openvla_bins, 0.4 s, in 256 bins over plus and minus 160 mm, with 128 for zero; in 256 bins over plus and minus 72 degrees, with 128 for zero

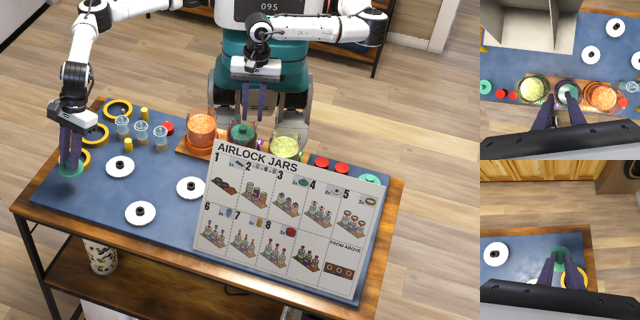R -456 7 1620, -20 84 50, -85 -40 33, 22. L 34 -123 1660, -5 79 61, -100 -8 3, 29. Base. Camera 1318, 4 -68 -73

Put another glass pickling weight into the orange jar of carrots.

193 84 127 128 120 120 24 201 142 113 133 128 128 77 128 128 128
